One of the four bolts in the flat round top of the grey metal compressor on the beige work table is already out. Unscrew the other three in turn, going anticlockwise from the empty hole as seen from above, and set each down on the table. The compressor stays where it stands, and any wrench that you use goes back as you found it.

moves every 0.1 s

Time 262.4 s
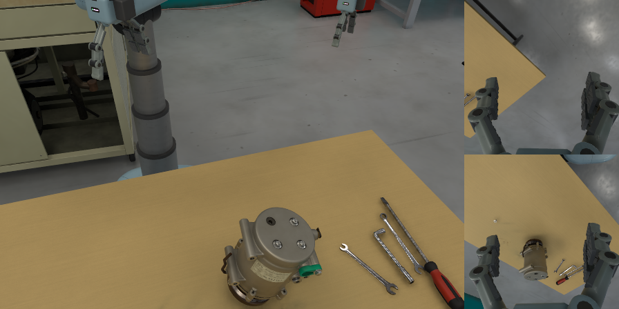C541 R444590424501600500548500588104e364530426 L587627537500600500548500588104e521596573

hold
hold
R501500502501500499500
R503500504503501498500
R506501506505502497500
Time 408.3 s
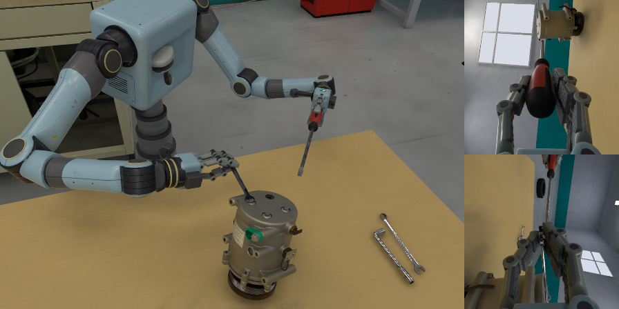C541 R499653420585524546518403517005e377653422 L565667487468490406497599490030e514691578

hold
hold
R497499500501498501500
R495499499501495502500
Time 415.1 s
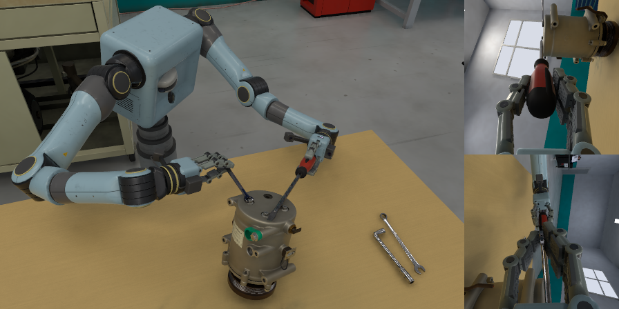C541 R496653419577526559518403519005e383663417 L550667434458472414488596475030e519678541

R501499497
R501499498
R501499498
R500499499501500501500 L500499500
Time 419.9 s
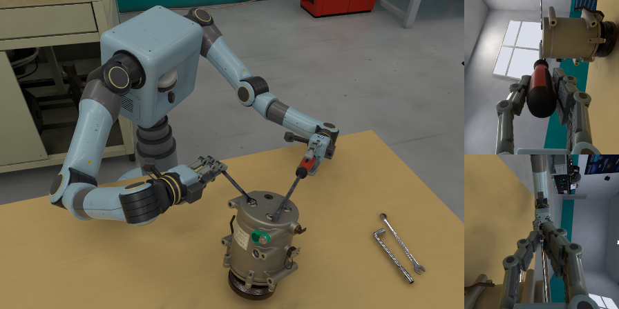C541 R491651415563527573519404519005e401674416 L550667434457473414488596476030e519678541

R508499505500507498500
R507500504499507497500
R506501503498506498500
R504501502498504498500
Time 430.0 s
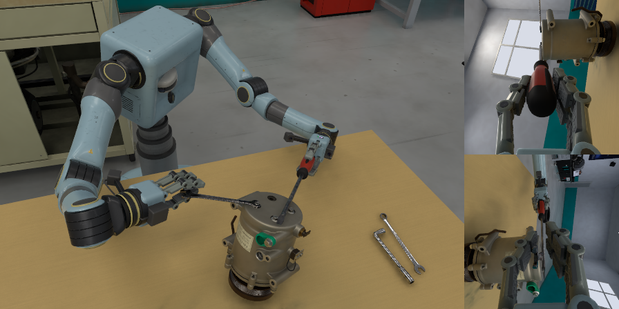C541 R480640388569529566521404520013e409663412 L550667434458473414488596476030e519678541

R500499500500501500500
hold
R499499501 L499499501
hold
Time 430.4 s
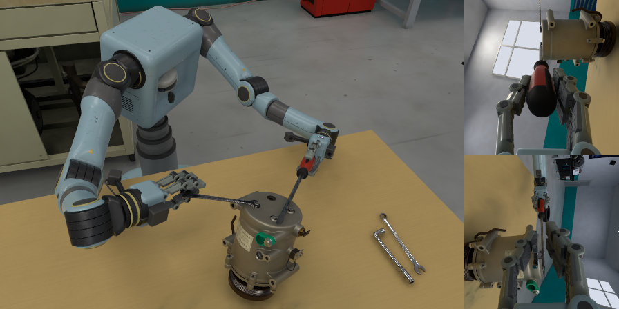C541 R480640388570529566521404520013e408663412 L550667434457473414488596476030e519678541

R500499503
R501499508
R502500515
R503502522500499500500
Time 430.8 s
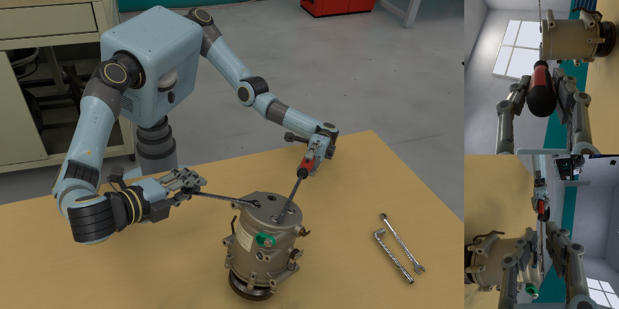C541 R480640391570529566521404520013e406664413 L550667434457473414488596476030e519678541

R505505527
R508508531
R509508528501499500500
R505505517
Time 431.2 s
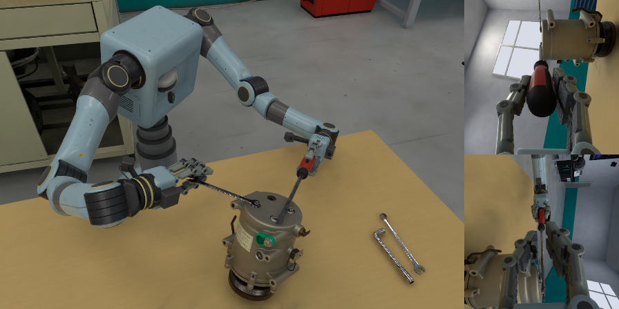C541 R484643402569529567521404520013e397666414 L550667434457473414488596476030e519678541

hold
hold
hold
R503501507
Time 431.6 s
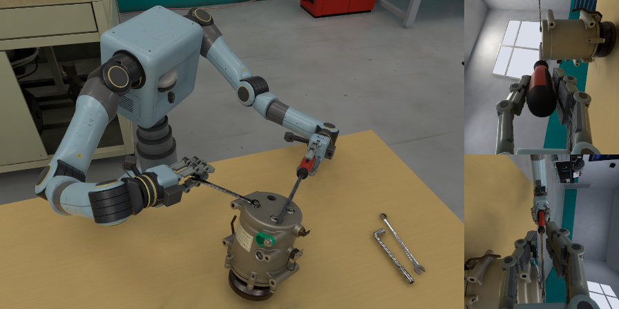C541 R484643404568529567521404520013e396666414 L550667434457473414488596476030e519678541

R506503512
R505502511
hold
hold
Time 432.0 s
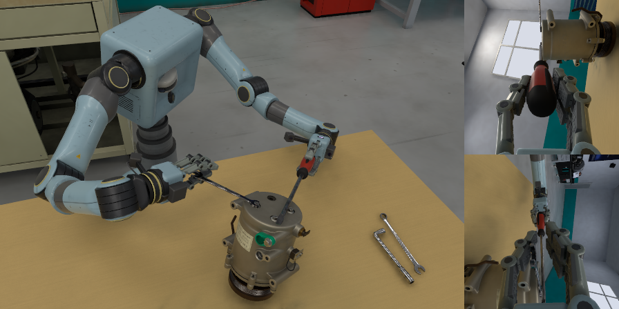C541 R486644407568529567521404520013e395667415 L550667434457473414488596476030e519678541

hold
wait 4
R500500501499500500500
R500500499496500503500
R499501498492499506500
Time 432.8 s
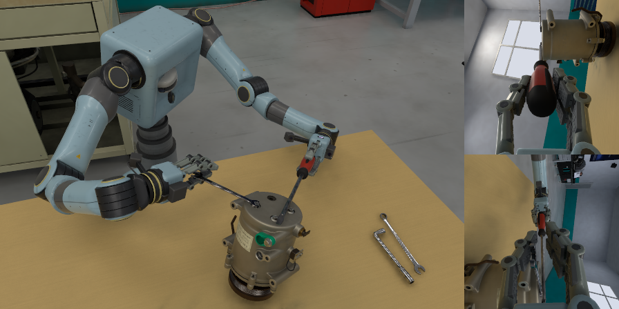C541 R486644407568531567522405522013e395667415 L550667434457473414488596476030e519678541

R498501496490500508500
R497500495491501508500
R496499493493501506500
R496498492495501504500
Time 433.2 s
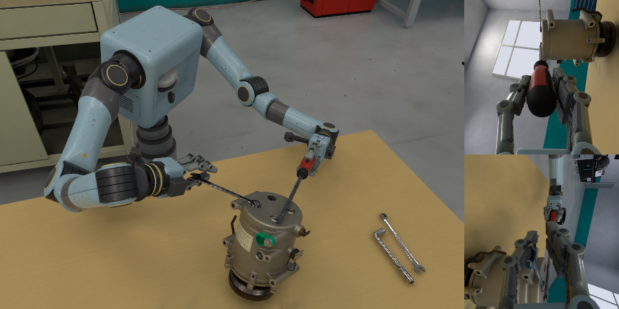C541 R485645404564545562532411532013e401666413 L550667434457473414488596476030e519678541

R497498492497501502500
R498497493
R498497494499501500500
R498498495
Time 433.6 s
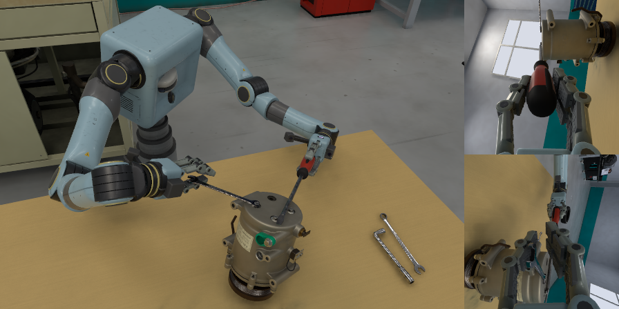C541 R484644401564548560534412534013e404666413 L550667434457473414488596476030e519678541

R498498496
R499498496500501500500
R499498496
R498498496
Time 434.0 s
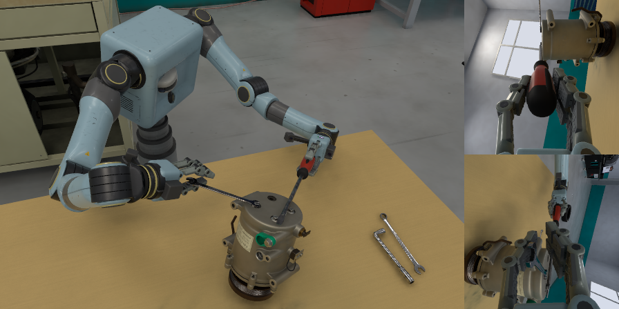C541 R484644400565548559534412534013e404665413 L550667434457473414488596476030e519678541

R499497496
R499498496500501500500
R499498496
R498498495
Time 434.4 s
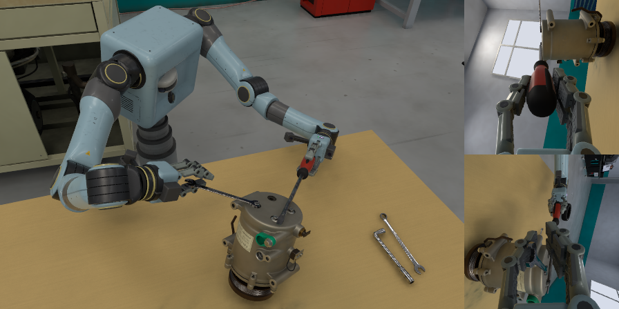C541 R483643398566548558535412534013e405665413 L550667434457473414488596476030e519678541

R499498495499501499500
R500498496
R499498496
R499498496
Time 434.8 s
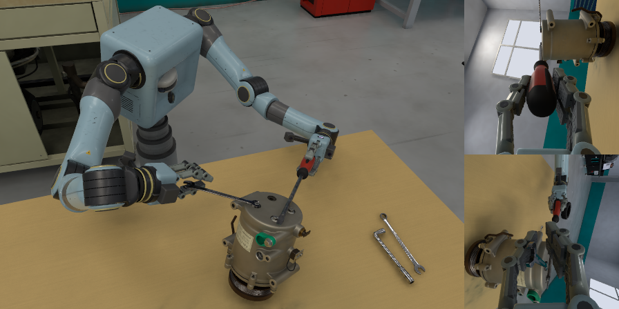C541 R483643396566548557534412534013e406664412 L550667434457473414488596476030e519678541

hold
R500499500
hold
hold
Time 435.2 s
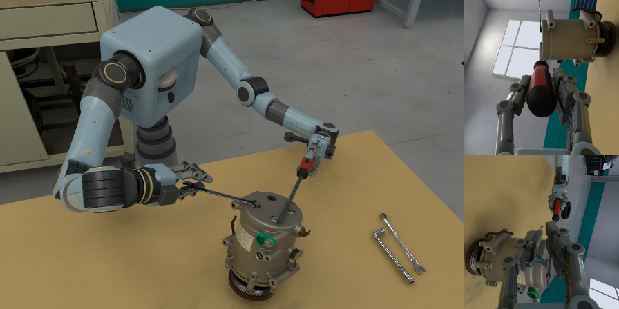C541 R483642395567548557534412534013e407664412 L550667434457473414488596476030e519678541

R499498497500503500500
R499498493499505500500
R499497488498507501500
R500496484497509501500
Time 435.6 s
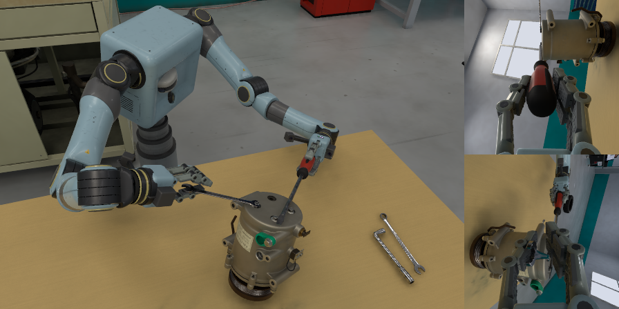C541 R483642391570549552537413533013e405663412 L550667434457473414488596476030e519678541

R501495481497511501500
R501496480496512500500
R503496479497511499500
R503496479497511498500
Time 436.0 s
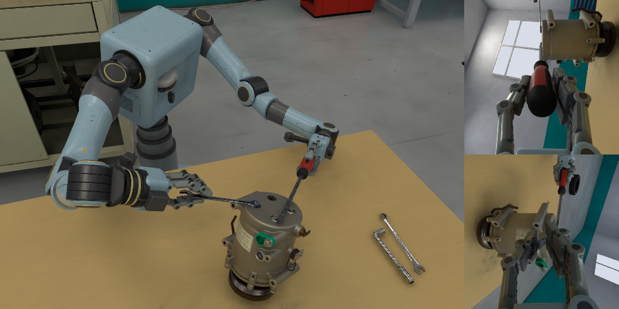C541 R484640383577551538542414530013e404661412 L550667434457473414488596476030e519678541

R504495481498510498500
R503496485498509498500
R502497489498507498500
R502498492499505499500
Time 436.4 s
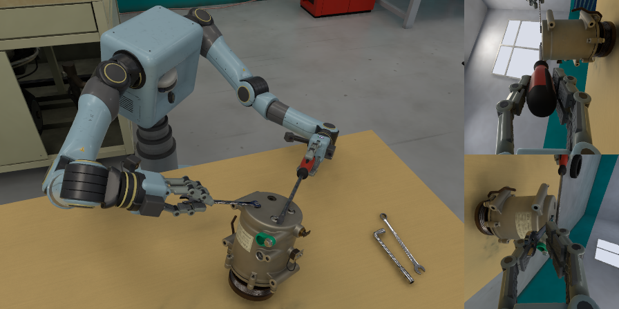C541 R485639377582550528543414528013e402661412 L550667434457473414488596476030e519678541

R501498496
hold
hold
R499499501499500499500
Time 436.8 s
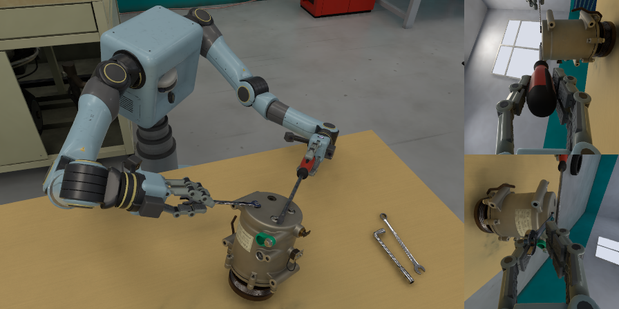C541 R485639376582550527543414527013e403660412 L550667434457473414488596476030e519678541

hold
hold
hold
R500499501501496500500
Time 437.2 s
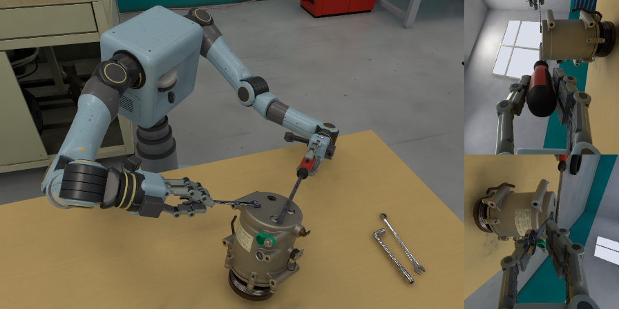C541 R485639376583549527542414528013e402660412 L550667434457473414488596476030e519678541

R499499502503492500500
R500499503504489501500
R499499504503489501500
R500498504503489501500
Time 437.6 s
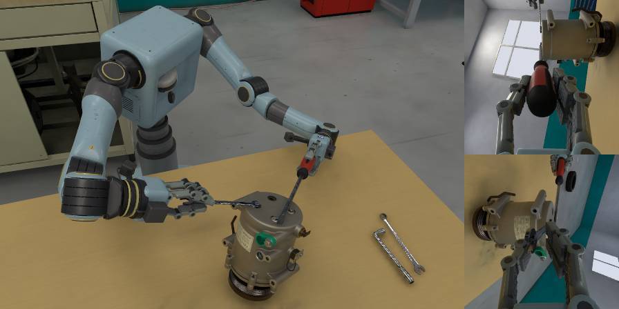C541 R485639377578548541539413530013e411659411 L550667434457473414488596476030e519678541

R499499503502490501500
R498498501
R496498499500498501500
R495496498
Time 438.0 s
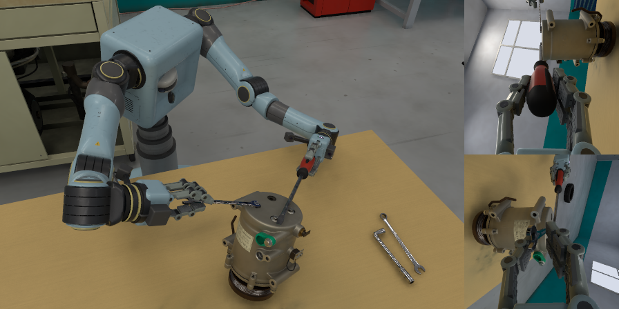C541 R484639377574548547537413531013e417656411 L550667434457473414488596476030e519678541

R495497498
R495497498500500500500
R494497498
hold
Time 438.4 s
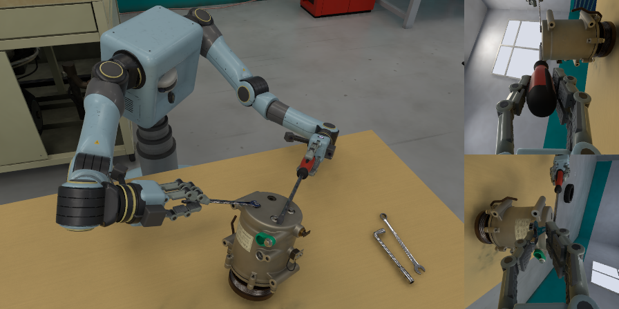C541 R482637376574548547538413531013e417655411 L550667434457473414488596476030e519678541

hold
hold
R499500500500500500487
hold
R499501500
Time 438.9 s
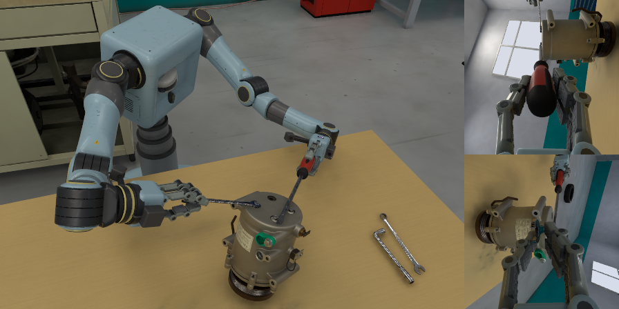C541 R482638376574548547538413531005e417655411 L550667434457473414488596476030e519678541

hold
hold
hold
R499500500
